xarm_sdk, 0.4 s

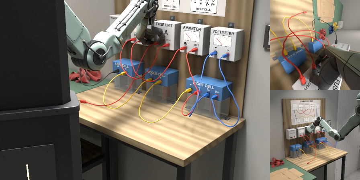R 520 -567 268, 23 -75 -62, 76 54 -37, 0, tips 24 41 128, 25 67 131, 8 54 76, -14 52 68. Base. Camera -955 -41 592, 91 -26 -33, -27 -96 0
arm.set_servo_cartesian([520.0, -567.4, 268.4, -149.0, 43.8, 147.8])
arm.set_gripper_position(1)
arm.move_thumb(23.6, 41.2, 128.3)
arm.move_index(25.3, 66.7, 130.9)
arm.move_middle(8.4, 54.1, 75.7)
arm.move_ring(-13.6, 51.9, 67.5)
base.move(0.0, 0.0, 0.0)

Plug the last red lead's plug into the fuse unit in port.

arm.set_servo_cartesian([518.2, -564.9, 267.9, -150.0, 43.0, 146.6])
arm.set_gripper_position(0)
arm.move_thumb(23.4, 40.2, 128.4)
arm.move_index(25.2, 65.7, 131.0)
arm.move_middle(8.4, 54.1, 75.1)
arm.move_ring(-13.6, 51.3, 67.4)
